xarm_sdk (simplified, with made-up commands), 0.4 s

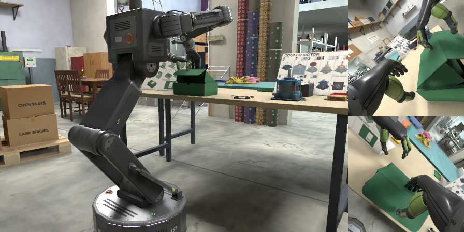R 474 7 944, -10 -1 -99, 98 17 -10, 68, tips 15 5 124, 21 88 126, 4 88 125, -13 89 122, -27 89 109. L 596 141 928, 15 -37 -92, -38 83 -40, 60, tips 15 -9 124, 21 -85 125, 4 -84 125, -12 -85 122, -28 -87 110. Base. Camera -918 -1080 968, 74 65 -18, 66 -75 -1
right.set_servo_cartesian([474.3, 6.9, 944.4, -174.3, -0.3, 99.8])
right.set_gripper_position(601)
right.move_thumb(15.1, 5.4, 124.4)
right.move_index(21.0, 88.3, 125.7)
right.move_middle(4.0, 88.3, 125.1)
right.move_ring(-12.7, 88.9, 121.9)
right.move_little(-26.8, 88.7, 109.3)
left.set_servo_cartesian([596.0, 141.3, 928.4, -156.5, -0.9, -155.6])
left.set_gripper_position(535)
left.move_thumb(15.0, -8.9, 124.4)
left.move_index(20.7, -84.6, 125.4)
left.move_middle(4.2, -84.2, 125.2)
left.move_ring(-12.2, -85.1, 121.8)
left.move_little(-27.6, -87.3, 109.6)
base.move(0.0, 0.0, 0.0)

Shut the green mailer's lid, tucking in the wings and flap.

right.set_servo_cartesian([473.9, 7.1, 943.9, -174.1, -0.3, 99.8])
right.set_gripper_position(597)
right.move_thumb(15.2, 4.9, 124.4)
right.move_index(21.0, 87.3, 124.7)
right.move_middle(4.1, 88.0, 125.8)
right.move_ring(-12.6, 89.2, 121.7)
right.move_little(-27.2, 90.3, 109.2)
left.set_servo_cartesian([629.1, 104.8, 913.3, -168.5, 15.6, -166.8])
left.set_gripper_position(534)
left.move_thumb(14.8, -9.1, 124.4)
left.move_index(20.7, -85.1, 125.3)
left.move_middle(4.2, -84.8, 125.1)
left.move_ring(-12.2, -85.3, 121.8)
left.move_little(-27.5, -87.3, 109.7)
